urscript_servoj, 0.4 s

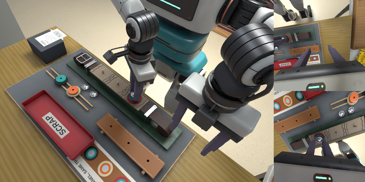R joints 119 -7 -115 83 -55 69 107, 403 86 104, 0 0 -100, -51 -86 0, 26. L joints 106 54 -86 93 101 -106 38, 471 310 202, 0 0 -100, 3 100 0, 78. Torso joints 351. Base. Camera 703 304 602, -50 -35 -79, -65 76 7
servoj([2.0824, -0.1177, -2.0018, 1.4461, -0.9633, 1.2117, 1.8665]) # right
rq_move(203) # right
servoj([1.8586, 0.9485, -1.5095, 1.6194, 1.7608, -1.8505, 0.6708]) # left
rq_move(100) # left
set_torso([0.351])
set_base([0.000, 0.000, 0.0000])

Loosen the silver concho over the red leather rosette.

servoj([1.9988, -0.0818, -1.9025, 1.4496, -1.0857, 1.2918, 1.0191]) # right
rq_move(216) # right
servoj([1.8596, 0.9473, -1.5092, 1.6178, 1.7613, -1.8520, 0.6707]) # left
